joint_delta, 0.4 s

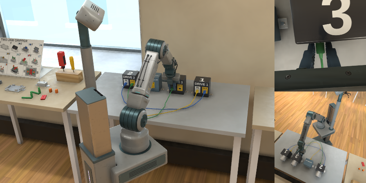R joints -29 42 9 89 -8 31 2, 585 372 904, 25 20 -95, 62 -78 0, 20. Torso joints 503. Base. Camera -622 -1200 1917, 45 76 -46, 84 -54 -5

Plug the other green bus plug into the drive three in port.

R501480501511501509500546 B500500500
